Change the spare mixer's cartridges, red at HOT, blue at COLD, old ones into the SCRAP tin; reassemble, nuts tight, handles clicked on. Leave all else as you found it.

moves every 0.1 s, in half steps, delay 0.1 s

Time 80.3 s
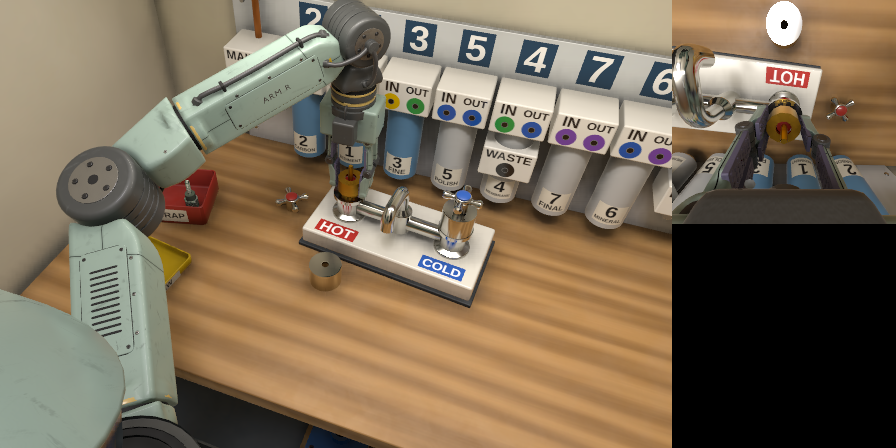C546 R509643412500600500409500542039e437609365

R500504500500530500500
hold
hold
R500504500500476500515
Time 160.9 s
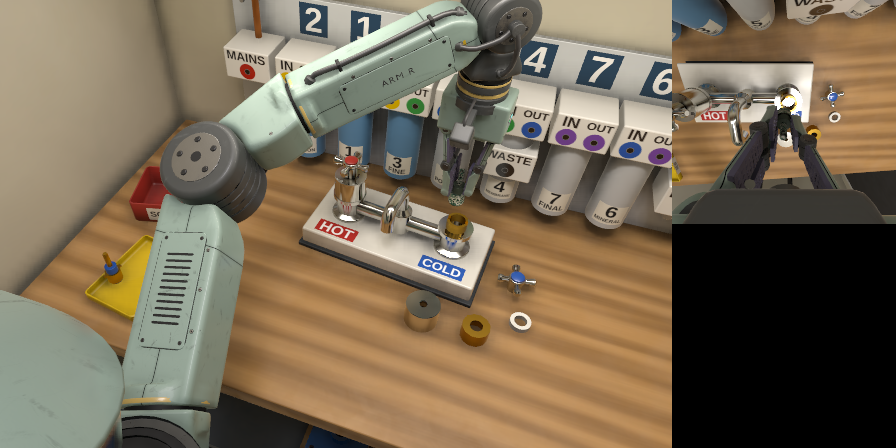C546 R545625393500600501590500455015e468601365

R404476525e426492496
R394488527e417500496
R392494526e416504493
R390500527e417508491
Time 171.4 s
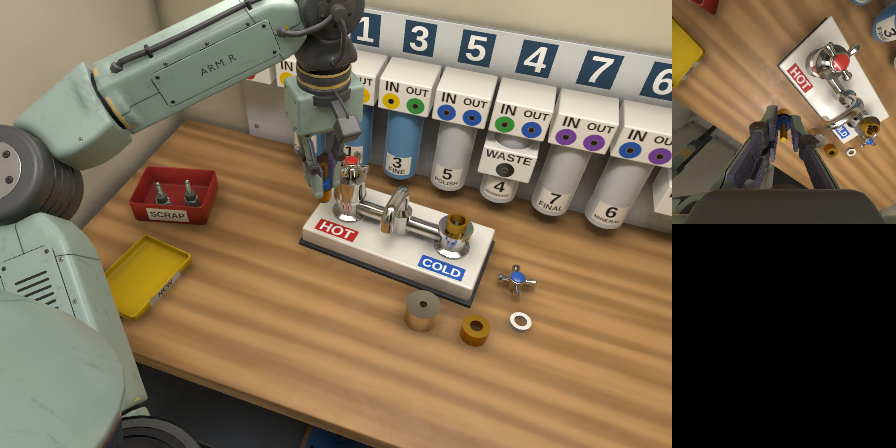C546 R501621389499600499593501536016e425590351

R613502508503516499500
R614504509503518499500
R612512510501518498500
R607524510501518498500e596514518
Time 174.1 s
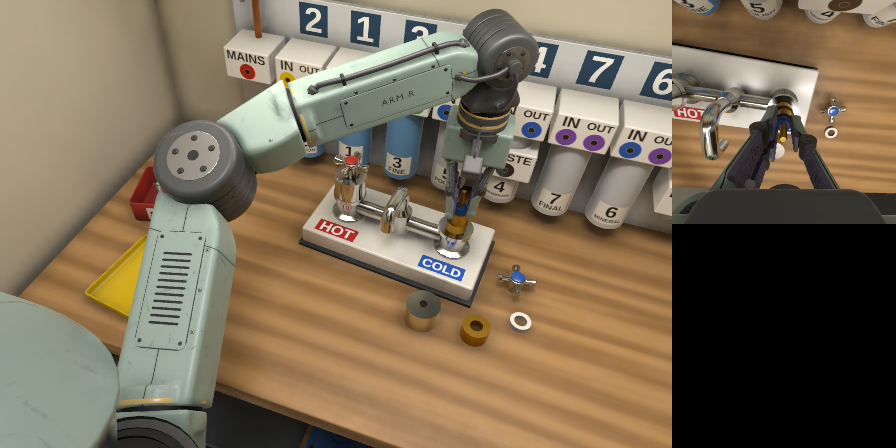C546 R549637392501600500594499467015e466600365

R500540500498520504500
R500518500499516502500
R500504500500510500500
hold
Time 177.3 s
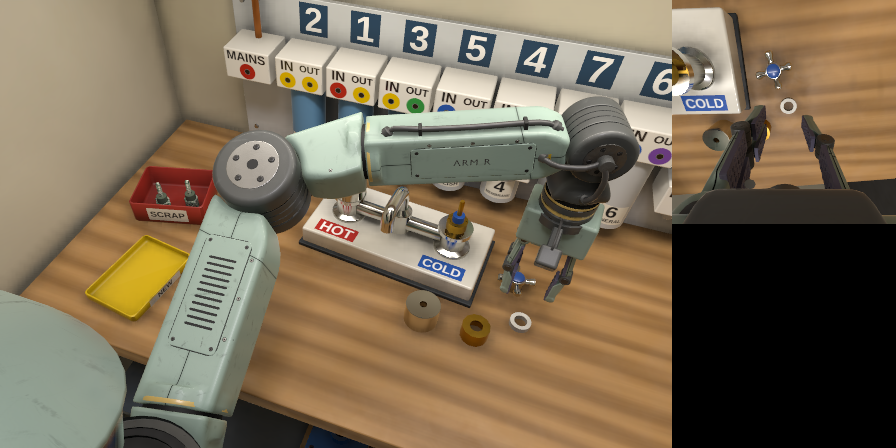C546 R571649363499600501588501453046e482603364

R501528498
R498516499
R500506500
hold
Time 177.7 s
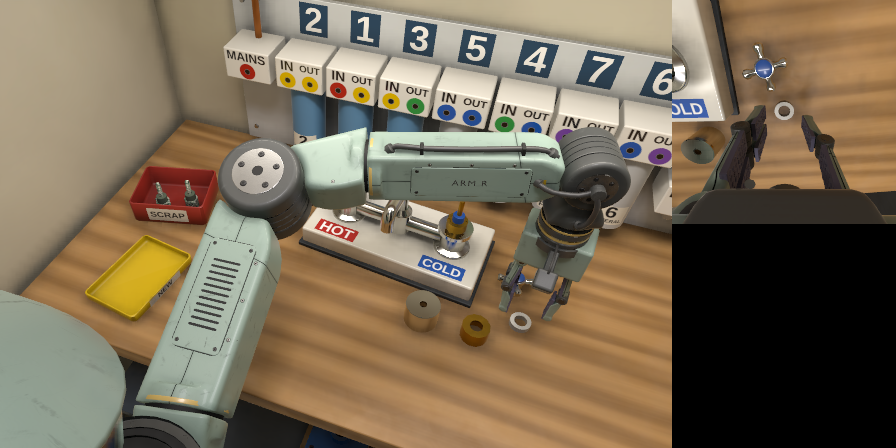C546 R572657362500600500588500453046e482606365

hold
hold
R500510500
R500522500
R500534500
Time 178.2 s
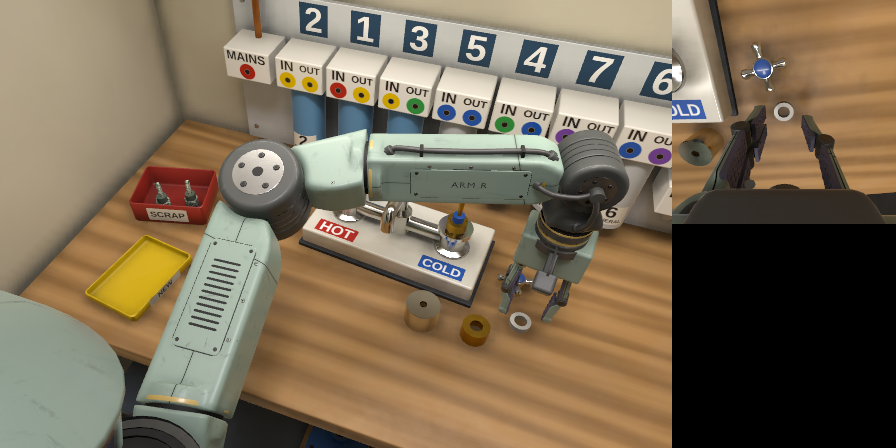C546 R572658362500600500588500453046e482607365

R499538502
R500530500
R500522500e499504502
R500514500
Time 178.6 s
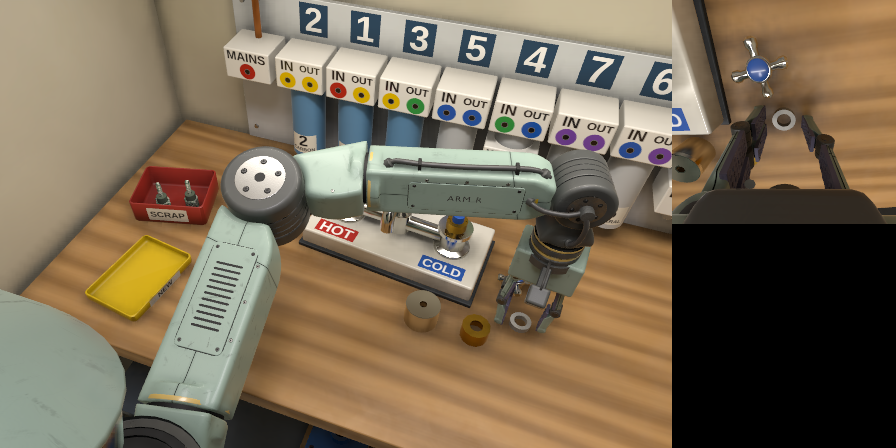C546 R572665362500600500588500453046e482611367

R499508502
R500504500
hold
hold
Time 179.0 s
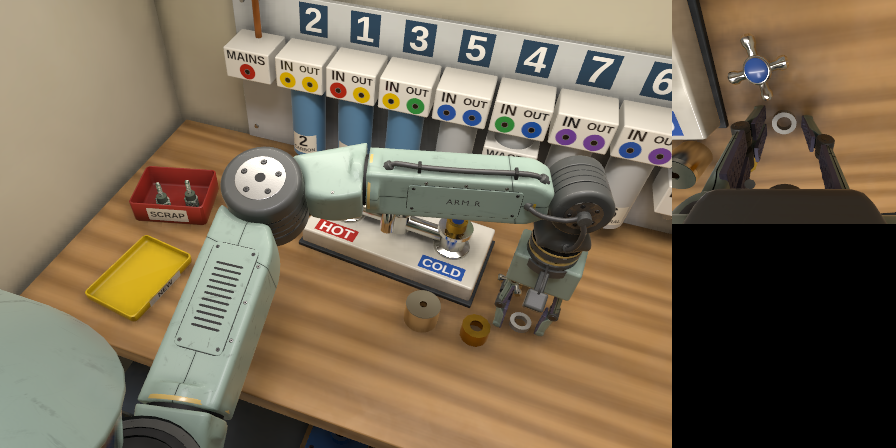C546 R572666362500600500588500453046e482611367

R500500500500500500460
R500500500500500500460
R500500500500500500460
R500500500500500500460
R500500500500500500465
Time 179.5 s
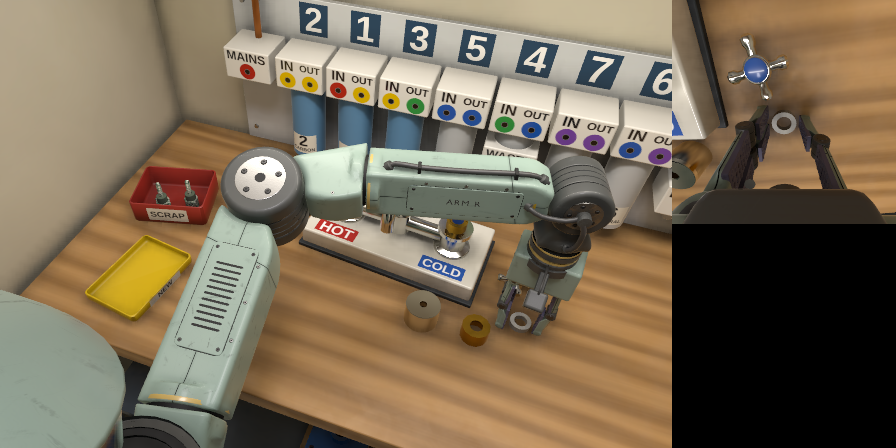C546 R572666362500600500588500453035e482611367

hold
hold
hold
hold
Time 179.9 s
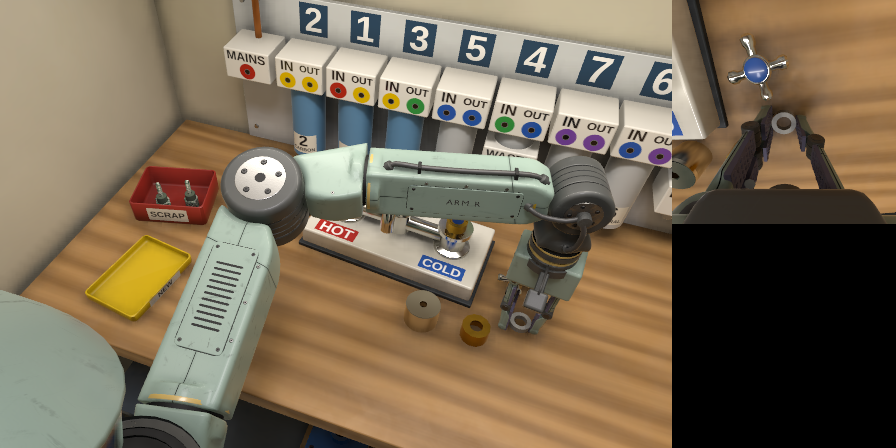C546 R572666362500600500588500453029e482611367

hold
R500484500
R500464500
R498438504
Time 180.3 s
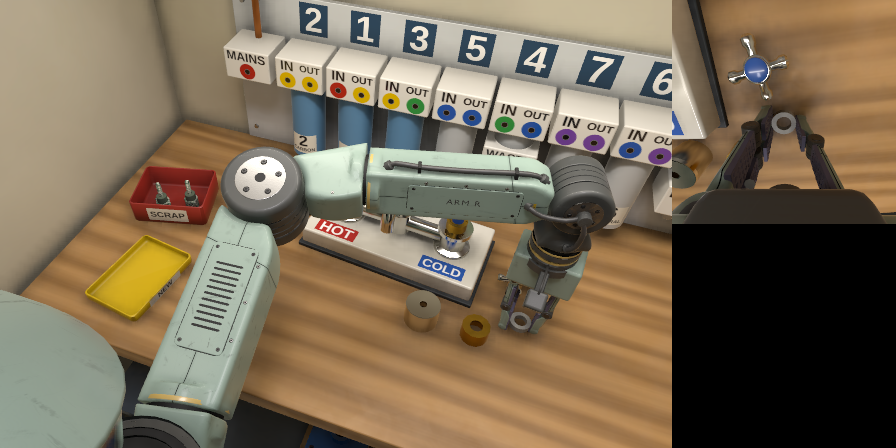C546 R572666362500600500588500453029e482610367

R493420510500498500500e497462487
R486406520e492454485
R477400531e488456485
R466404545500498500500e481462488
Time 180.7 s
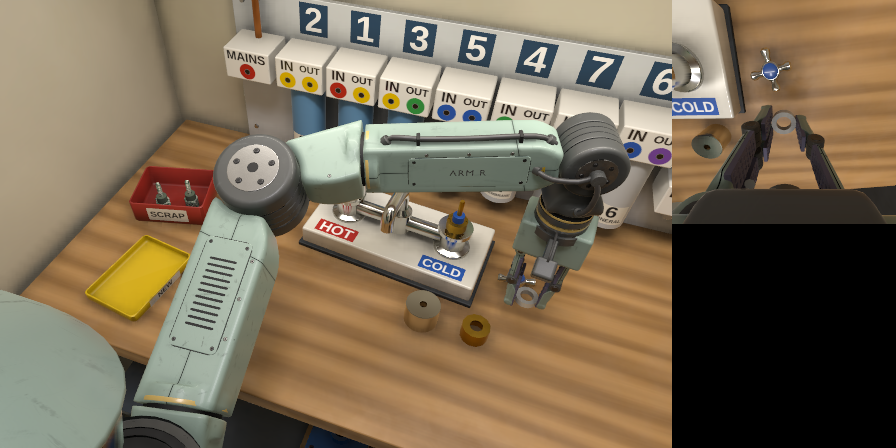C546 R570650364500600500589500454029e481603364

R458420555e478468491
R449436568
R445454573
R445478573502498501500
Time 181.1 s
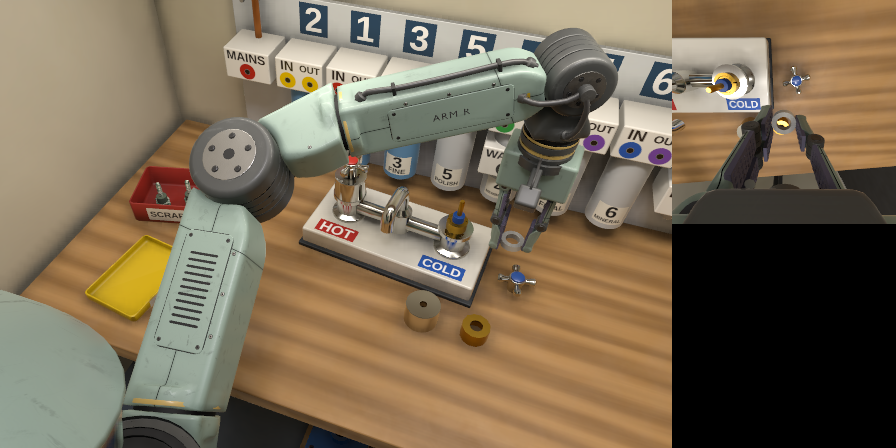C546 R562632375500600500589499455029e476597362

R449492568
R461500554e478502504
R472500537e486498502
R485500521e491498500
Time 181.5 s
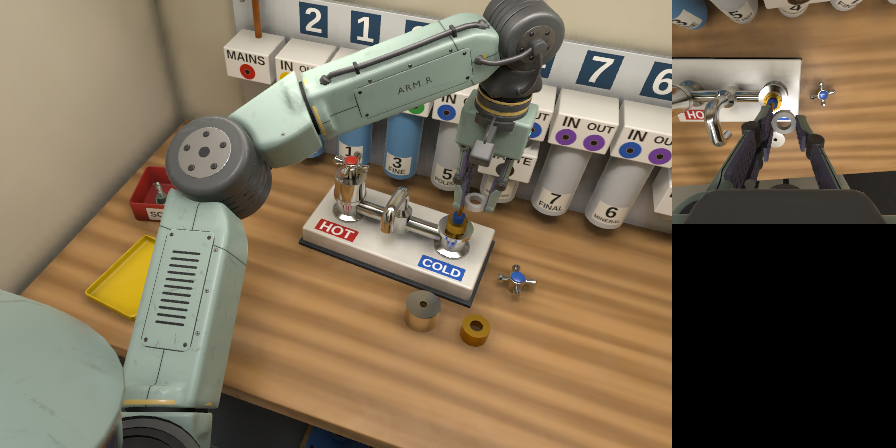C546 R552629389500600500590500456029e470597364

R492500512500500500500e497498501
hold
hold
hold
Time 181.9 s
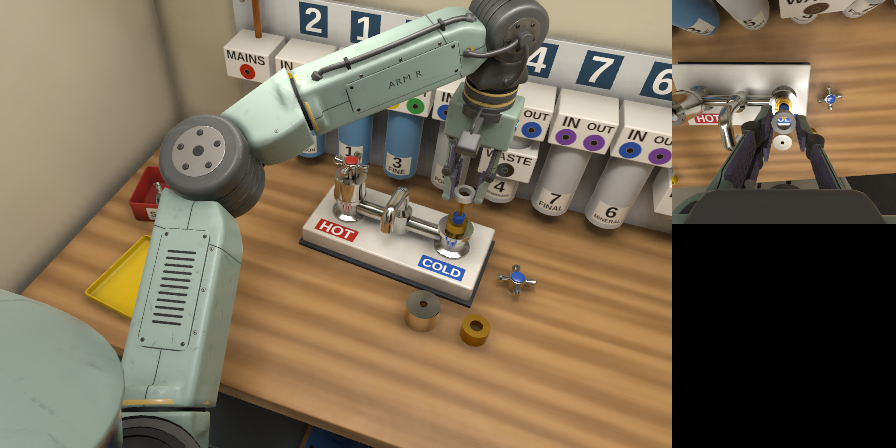C546 R549629392500600500590500456029e469597364

R500516500
R500530500
R500542500
R500544500
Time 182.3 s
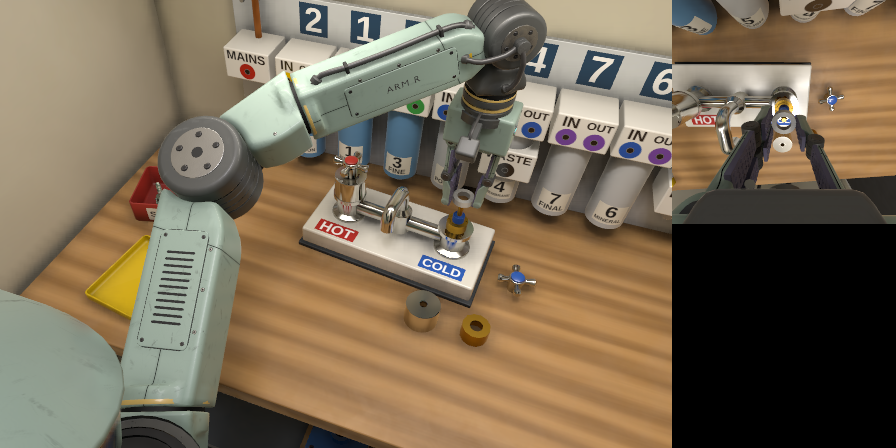C546 R549632392500600500590500456029e468598364

R500540500
R500530500
R500520500
R500512500
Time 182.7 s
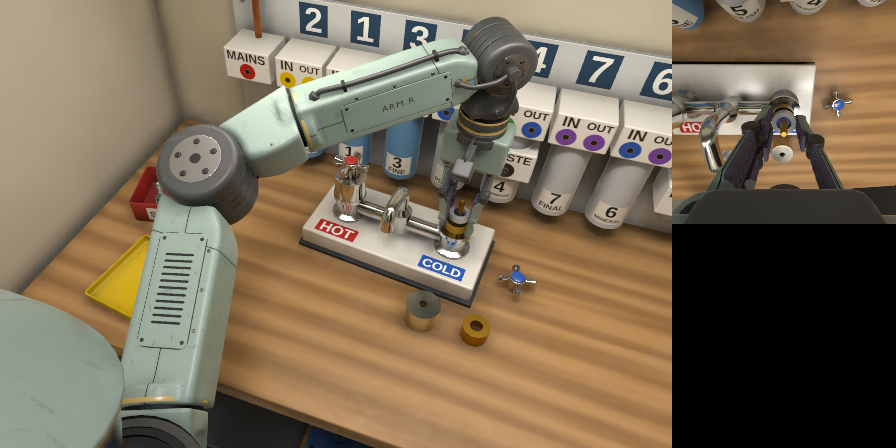C546 R549640392500600500590500456029e466603366

R500506500
hold
hold
R500504500500500500517
hold
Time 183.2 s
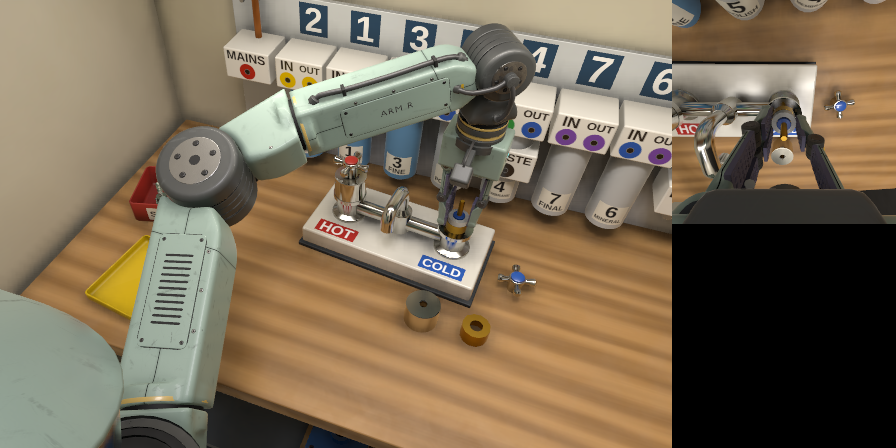C546 R549642392500600500590500456029e466603367

hold
hold
hold
hold
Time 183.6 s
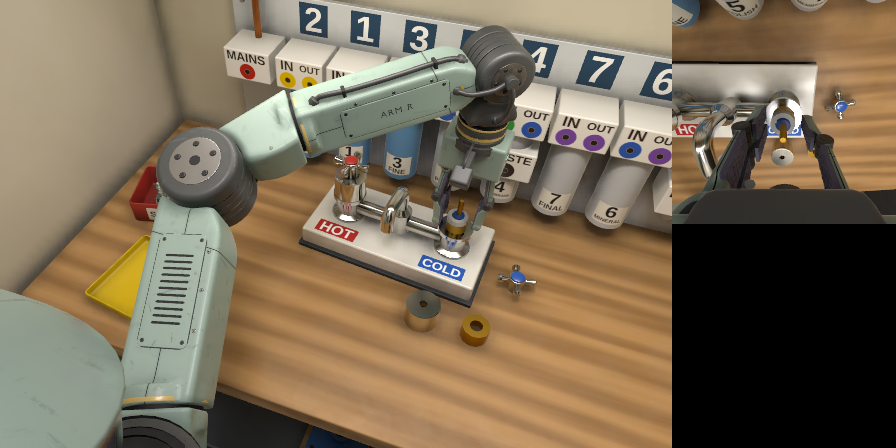C546 R549642392500600500590500456046e466603367

hold
hold
R500484500e503488495
R500464500e507478490
R500444500e514470487
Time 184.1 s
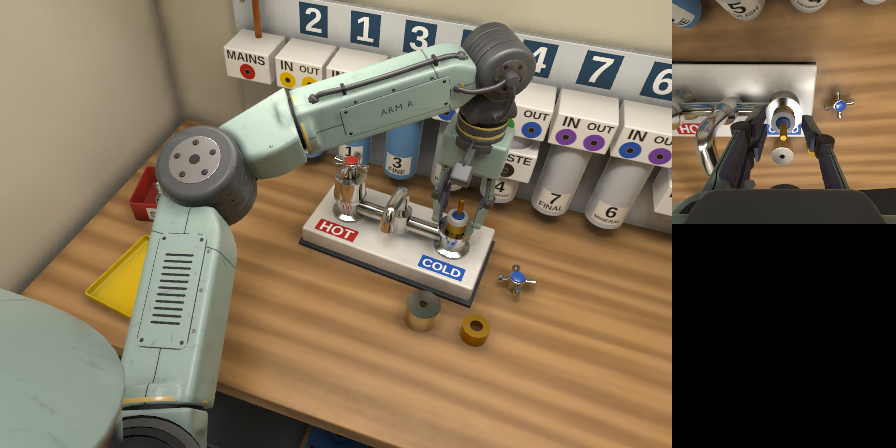C546 R549640392500600500590500456046e466603366

R499438497e518468487
R501448485
R503466468500500500508
R508492441
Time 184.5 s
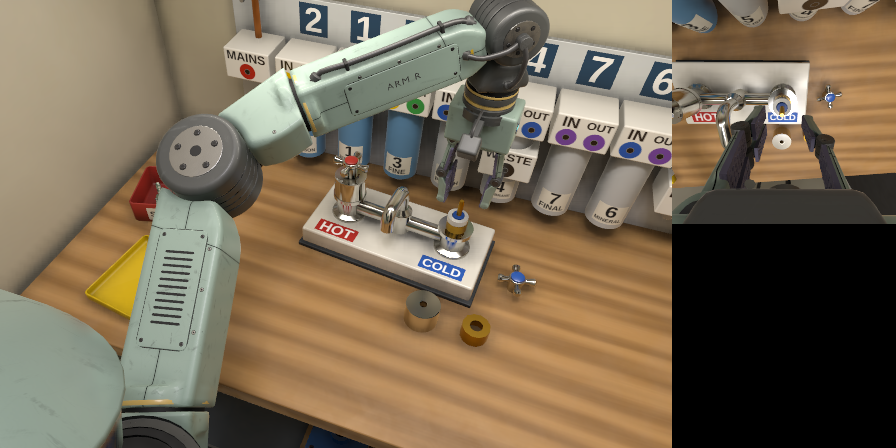C546 R549629390500600500590500456046e468597364

R510512418499502502500
R512532405e488500501
R511550403e485504503
R509570412498502499500e487516509
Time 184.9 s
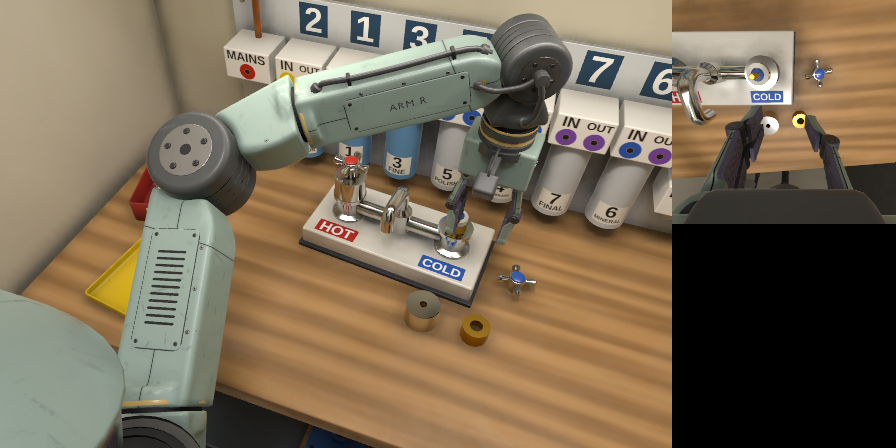C546 R552632373499600501589501455054e466596363

R508582428e492526512
R508588445
R506584462
R503566481
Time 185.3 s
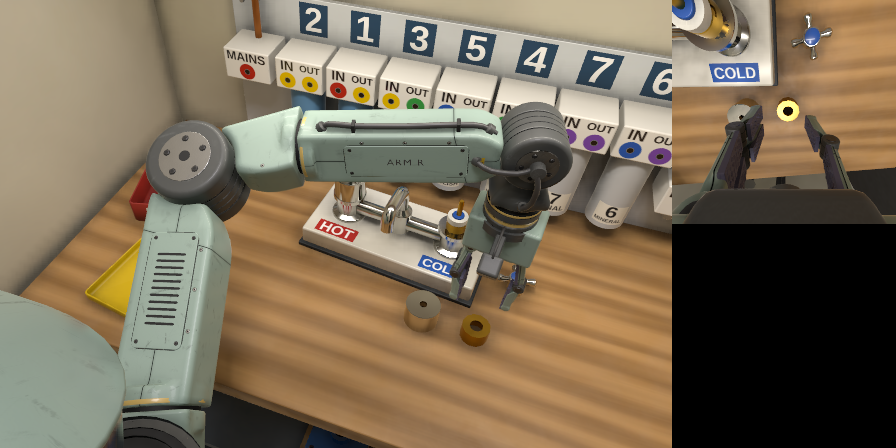C546 R553651359500600500589500454054e464602366

R500550491500502500500
R501528498
R501516498
hold
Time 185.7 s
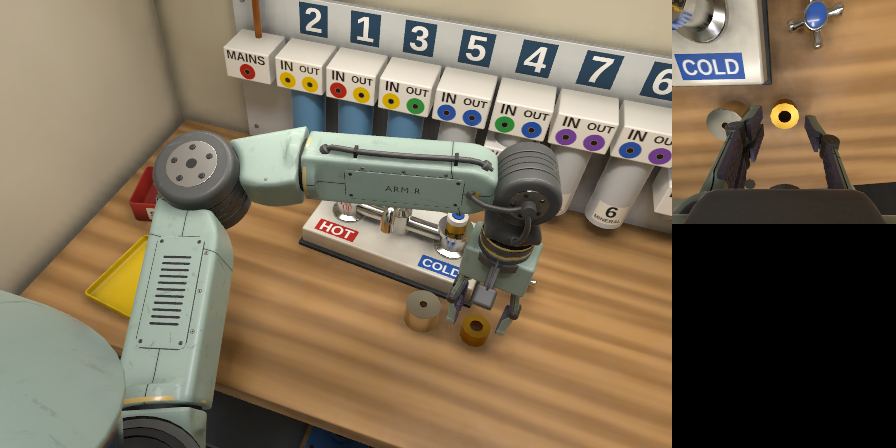C546 R553658357500600500588500453054e464605367

hold
hold
R500512500e496498500
R500526500
R500530500
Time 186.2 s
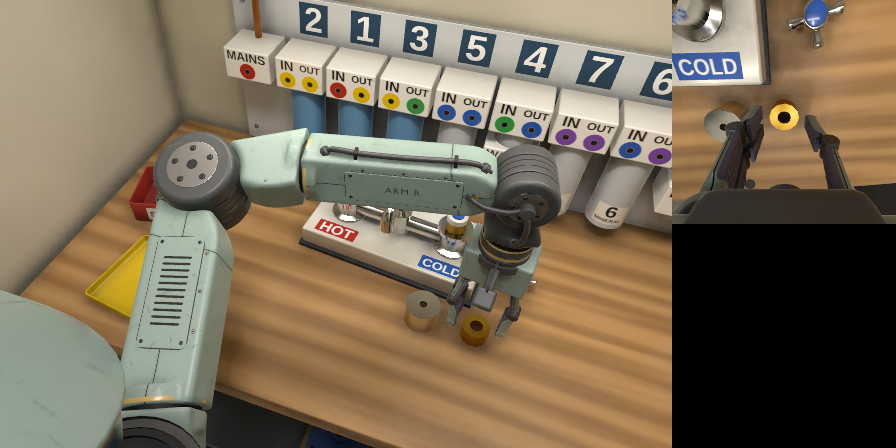C546 R553659357500600500588500453054e464606367

R500526500
R500520500
R500514500
hold
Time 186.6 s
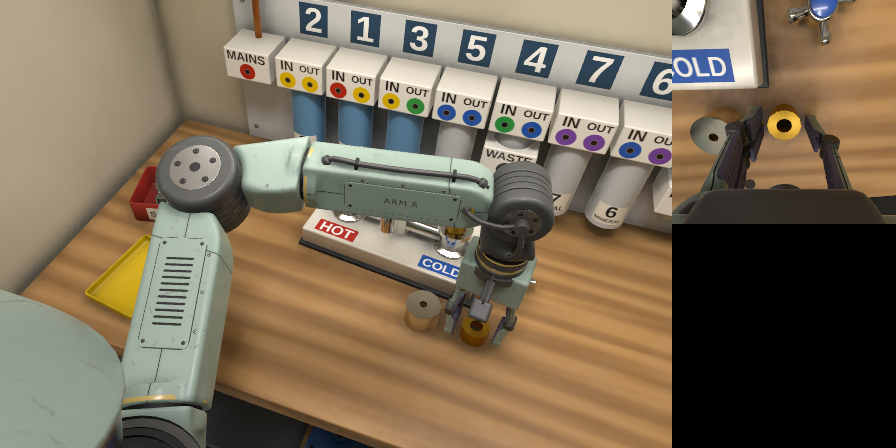C546 R553665357500600500588500453054e464608368

hold
R500500500500500500460
R500500500500500500460
R500500500500500500460
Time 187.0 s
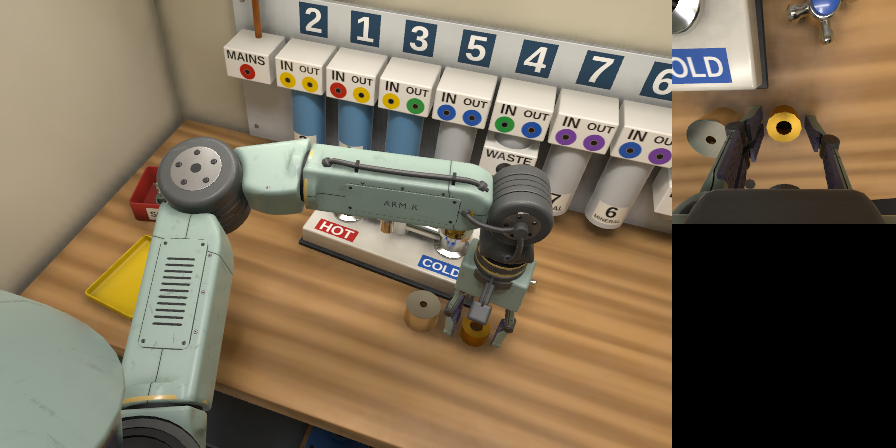C546 R553666357500600500588500453053e464608368

R500500500500500500460
R500500500500500500460
R500500500500500500490
R500500500500500500490
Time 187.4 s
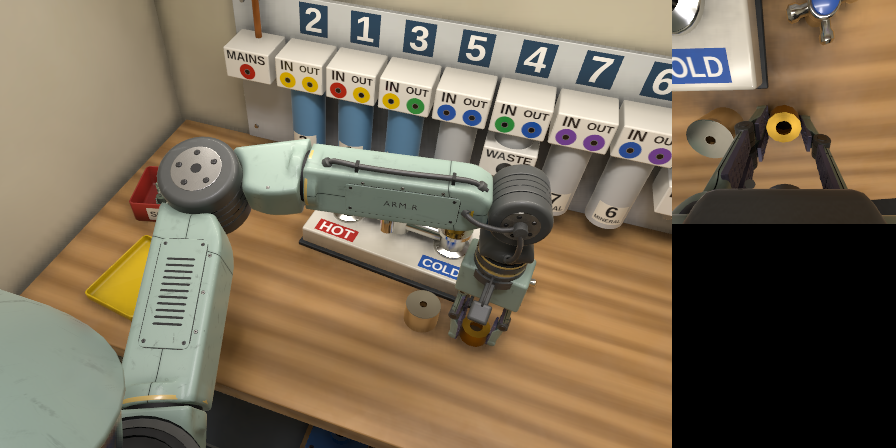C546 R554666357500600500588500453039e464608368

R500500500500500500490
hold
hold
hold
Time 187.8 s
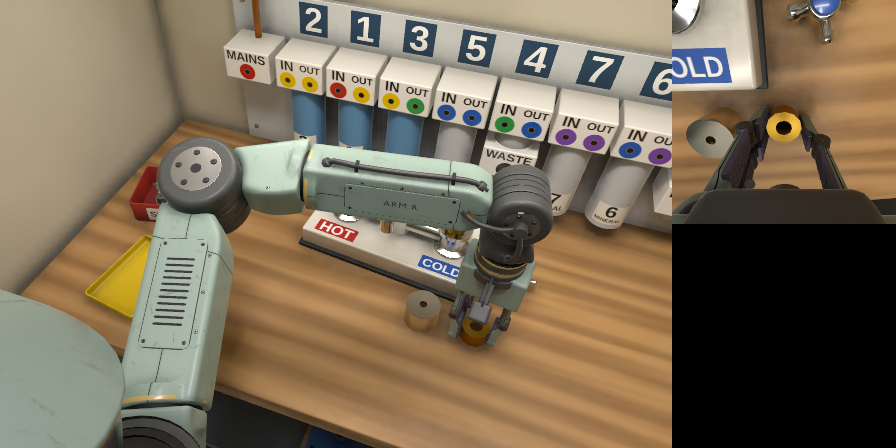C546 R553666357500600500588500453039e464608368

hold
R500484500500496500500
R499464502500486500500
R500440504500452500500
R500422509500418500500e499468488
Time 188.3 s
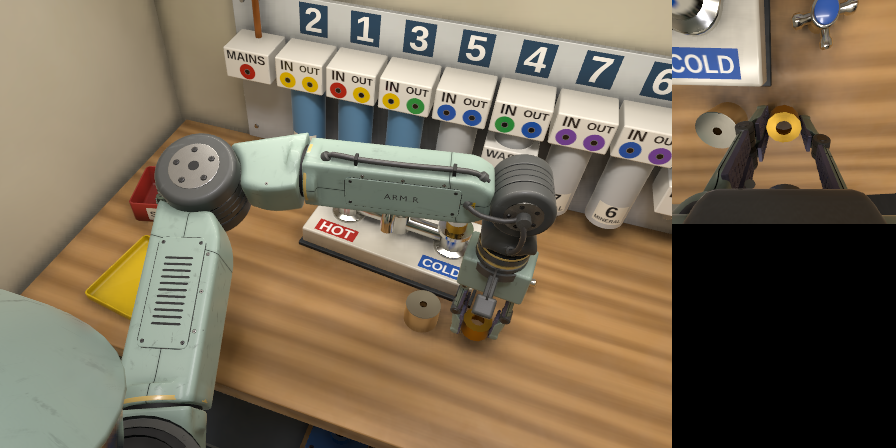C546 R553659358500600500595500467039e464605367

R498406521500402500500
R496400534500398500500e502462483
R493408548500398500500e503468486
R493416562500396500500e505464482
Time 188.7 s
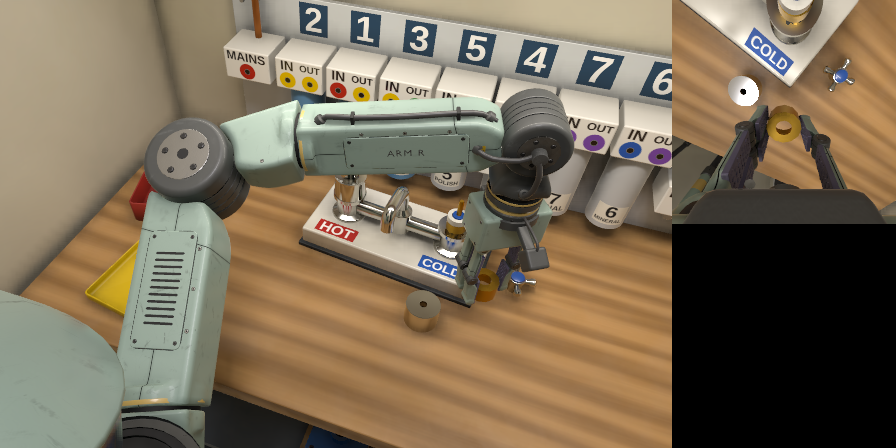C546 R553641363500600500596500530039e464599365

R491436574500400500500e506460480
R490452585502398501500e507466481
R489474587502400501500e509476487
R490490580502408501500e509488491
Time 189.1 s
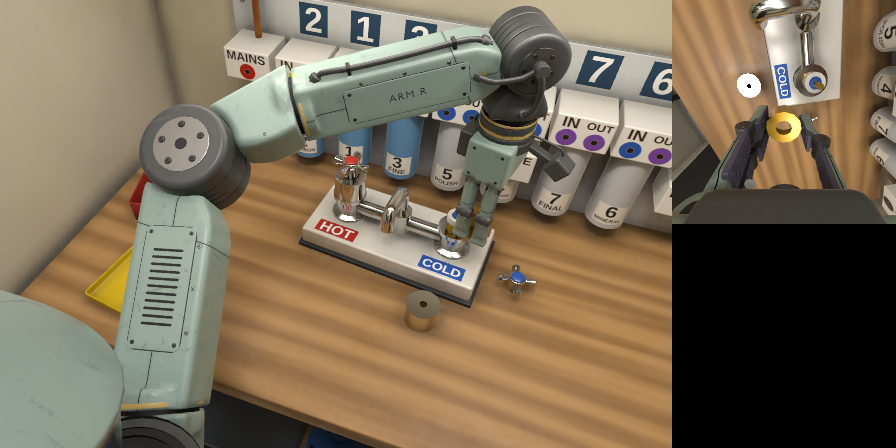C546 R551629379500600499550501586039e465592361

R492498563503442499500e509494496
R494500546
R497500528502498501500
R497502514500500500500
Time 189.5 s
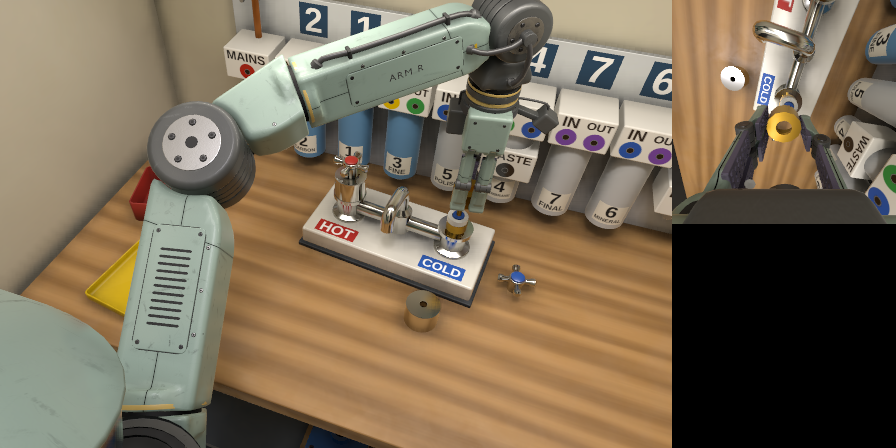C546 R549628391500600500518500598039e468590360

R499502506
R499500502
hold
hold
R500510500
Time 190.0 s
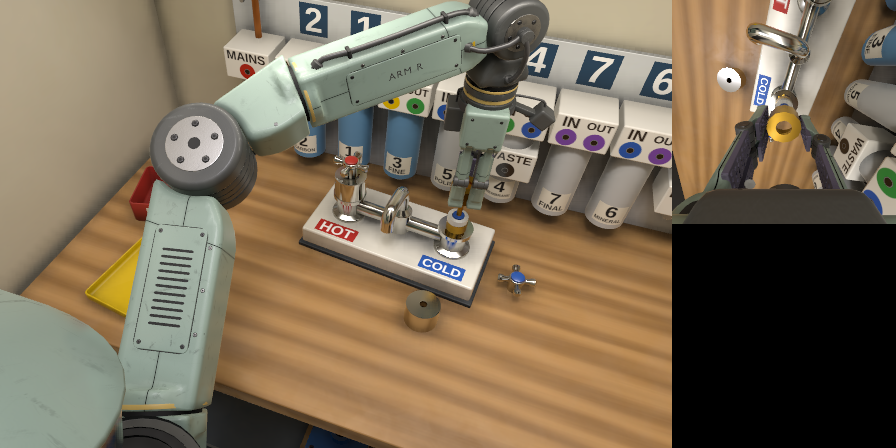C546 R549628392500600500518500598039e468591360

R500524500
R500538500
R500544500
R501540498
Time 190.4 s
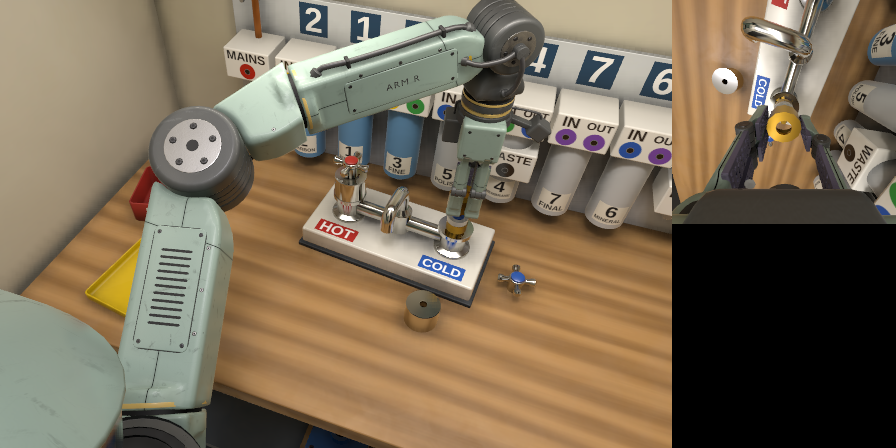C546 R549634392500600500518500598039e467593362

R501532498
R500526500e495504502
R499524502
R499516502
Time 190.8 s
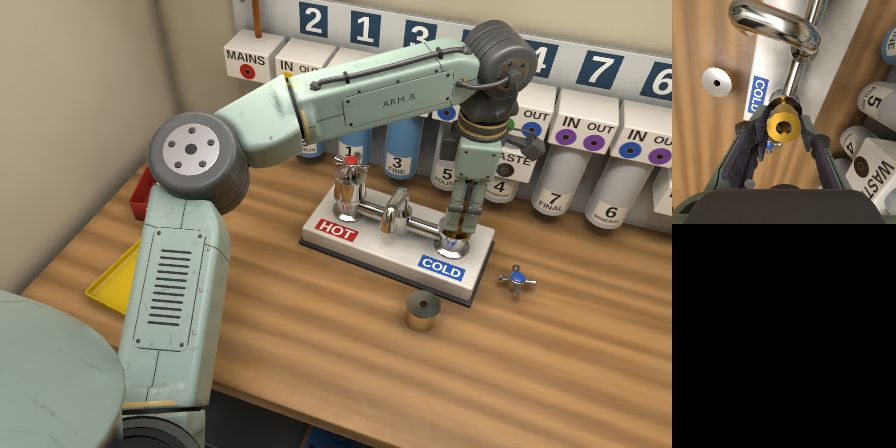C546 R549641392500600500518500598039e465596363

R500508500500508500500
R500504500500548500500
R500504500500590500500e502518510
R500504500500614500500
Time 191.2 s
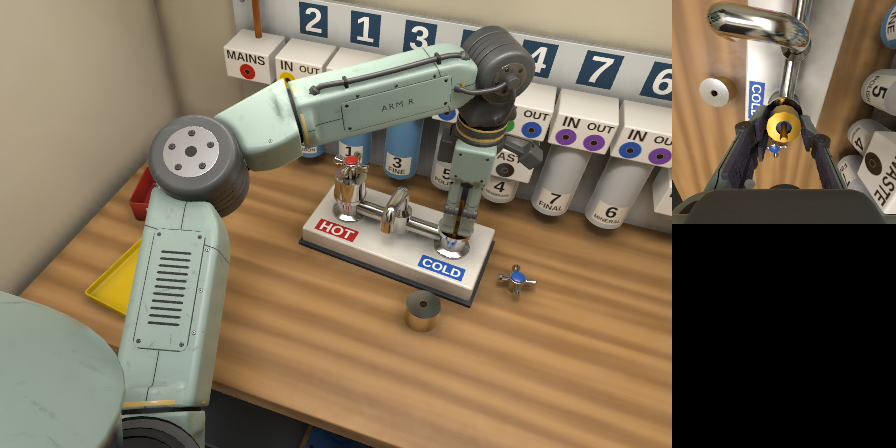C546 R549642392500600500539500592039e465597364

R500504500500620500500
R500504500500620500500e502524510
R500504500500618500500
R500504500500620500500e501520507
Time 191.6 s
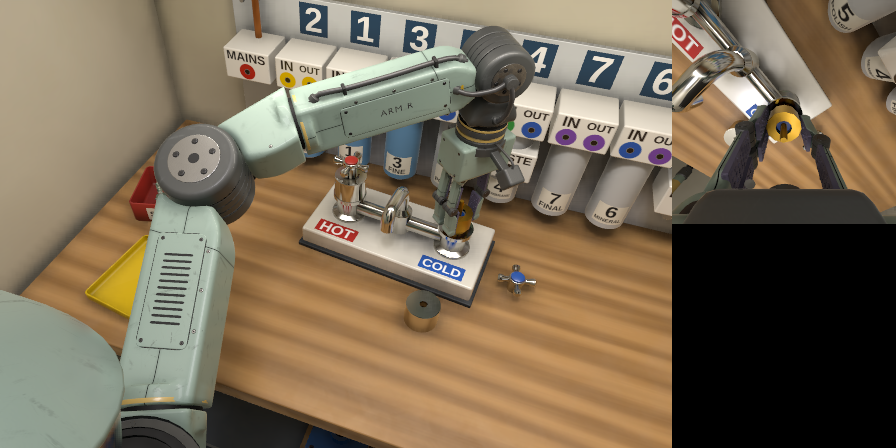C546 R549642392500600500594500533039e465602366

R500504500500620500500
R500504500500622500500e501520507
R502504501500618500500
R502504501500618500500e502516505
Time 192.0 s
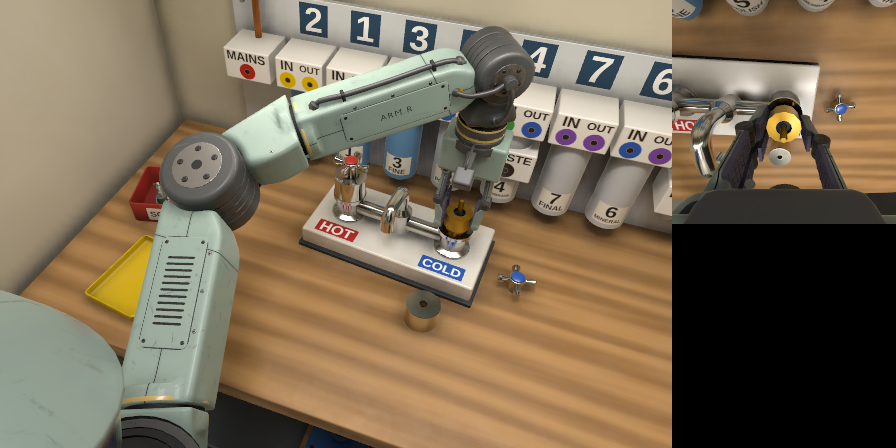C546 R549642392500600500587500450039e466606368

R502504501500618500500
R502504501500620500500e501512503
R502504501500620500500e499492497
R502504501500618500500e495494497
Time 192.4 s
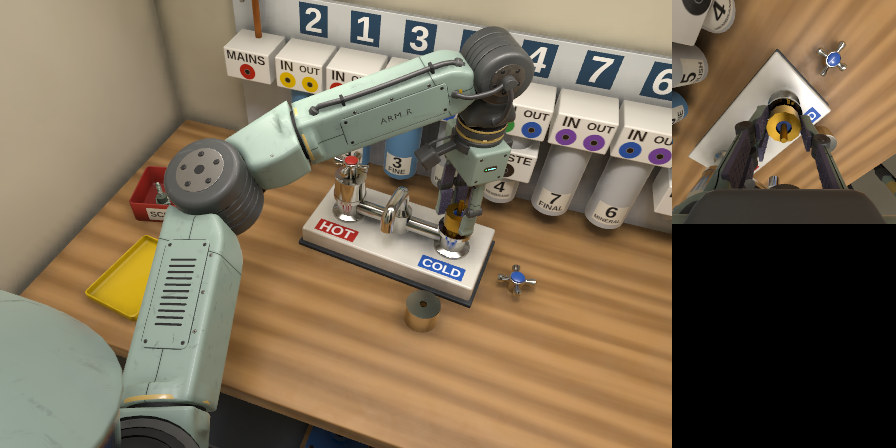C546 R549642392500600500520500402039e467609369

R502504501500618500500
R502504501500622500500e504514505
R503504499500622500500e496496498
R503504499500620500500e497490496
